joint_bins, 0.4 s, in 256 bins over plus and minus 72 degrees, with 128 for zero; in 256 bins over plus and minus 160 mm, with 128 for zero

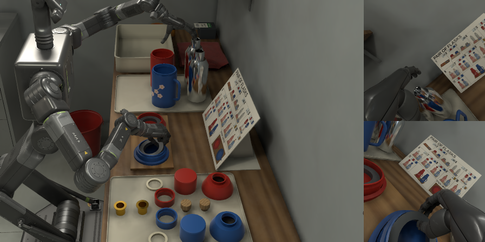R joints 41 43 -69 123 7 -63 62, 435 -78 67, 26 13 -96, 90 32 29, 10, tips 15 32 124, 24 56 125, 6 58 125, -10 43 56, -22 42 51. L joints 88 60 -60 103 68 -79 34, 536 300 362, 17 -2 -99, -98 10 -17, 96, tips 15 29 112, 21 -121 114, 4 -122 116, -13 -123 111, -29 -117 93. Torso joints 318. Base. Camera 341 -1526 1181, 10 82 -57, 99 -10 4

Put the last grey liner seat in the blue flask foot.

128 128 128 128 128 128 128 46 128 122 129 128 134 129 128 133 129 128 128 128 128 128 128 126 119 125 94 133 143 99 255 128 124 130 128 140 134 128 140 133 128 140 134 128 138 135 128 128 128 128
